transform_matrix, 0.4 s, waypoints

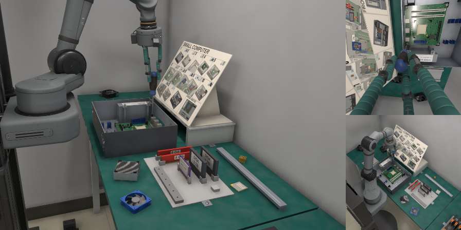R 478 223 216, 12 5 -99, -75 -65 -13, 36. Base. Camera 102 -894 491, 37 86 -35, 93 -37 5
matrix: 0.649 -0.751 0.123 0.478 -0.760 -0.648 0.054 0.223 0.039 -0.129 -0.991 0.216; gripper: 0.036
base: 0.000 0.000 0.000

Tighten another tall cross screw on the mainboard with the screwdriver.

matrix: 0.195 -0.972 0.130 0.477 -0.980 -0.198 -0.014 0.225 0.039 -0.124 -0.991 0.209; gripper: 0.000
